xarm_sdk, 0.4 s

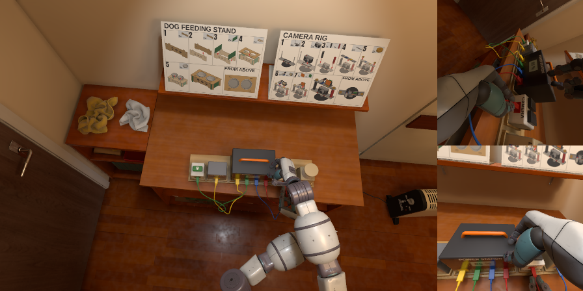R 1071 180 925, 0 43 -90, 100 -1 0, 9, tips 22 38 153, 23 79 155, 9 54 93. L 1042 74 804, 92 39 -6, 38 -82 44, 0, tips 19 -49 152, 27 -68 156, 9 -55 79. Base. Camera 618 284 2181, 36 13 -93, 35 -94 1
right.set_servo_cartesian([1070.7, 180.2, 925.0, -179.8, -25.2, 89.1])
right.set_gripper_position(61)
right.move_thumb(21.8, 37.9, 153.1)
right.move_index(23.3, 79.2, 155.3)
right.move_middle(8.6, 54.4, 92.8)
left.set_servo_cartesian([1042.1, 73.5, 804.1, 98.1, -63.7, 105.8])
left.set_gripper_position(0)
left.move_thumb(19.1, -49.2, 152.4)
left.move_index(27.3, -67.9, 156.0)
left.move_middle(8.8, -55.3, 78.7)
base.move(0.0, 0.0, 0.0)

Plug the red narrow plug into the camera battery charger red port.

right.set_servo_cartesian([1074.0, 179.6, 918.5, -178.5, -24.8, 88.4])
right.set_gripper_position(87)
right.move_thumb(21.6, 38.0, 153.0)
right.move_index(21.3, 86.6, 156.6)
right.move_middle(8.5, 53.7, 93.1)
left.set_servo_cartesian([1041.2, 75.0, 799.6, 98.5, -63.8, 105.1])
left.set_gripper_position(118)
left.move_thumb(21.5, -30.8, 153.1)
left.move_index(23.6, -85.5, 155.0)
left.move_middle(8.8, -54.9, 89.8)
base.move(0.5, 0.1, 0.0)
